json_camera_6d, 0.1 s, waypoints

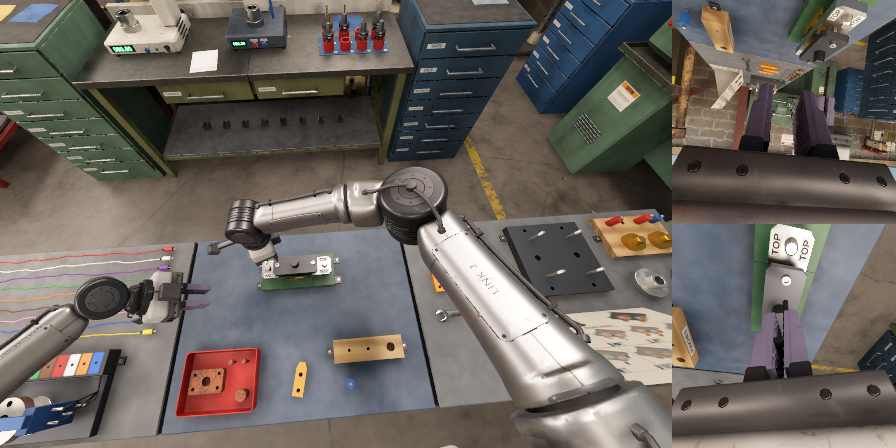R -184 78 656, 0 47 88, -43 -80 42, 6. L -313 171 574, 69 21 69, -19 -87 45, 22. Base. Camera 1690, 0 -46 -89
{"right": {"position": [-0.184, 0.078, 0.656], "rotation": [-0.901, 0.383, -0.203, -0.434, -0.796, 0.422], "gripper": 0.006}, "left": {"position": [-0.313, 0.171, 0.574], "rotation": [-0.695, 0.445, 0.565, -0.189, -0.871, 0.454], "gripper": 0.022}, "base": [0.000, 0.000, 0.000]}

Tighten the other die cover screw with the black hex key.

{"right": {"position": [-0.165, 0.074, 0.650], "rotation": [-0.805, 0.520, -0.285, -0.593, -0.704, 0.391], "gripper": 0.000}, "left": {"position": [-0.312, 0.171, 0.574], "rotation": [-0.697, 0.438, 0.567, -0.183, -0.874, 0.450], "gripper": 0.022}, "base": [0.000, 0.000, 0.000]}
